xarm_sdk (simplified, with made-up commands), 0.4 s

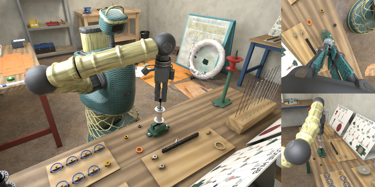R 657 -164 206, 1 0 -100, -60 80 0, 11. Base. Camera 1081 -671 622, -63 57 -52, 67 74 0
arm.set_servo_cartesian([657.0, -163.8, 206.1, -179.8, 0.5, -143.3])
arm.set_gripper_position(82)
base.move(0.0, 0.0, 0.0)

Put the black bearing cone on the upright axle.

arm.set_servo_cartesian([657.3, -163.5, 195.3, -179.8, 0.5, -143.3])
arm.set_gripper_position(53)
base.move(0.0, 0.1, 0.0)
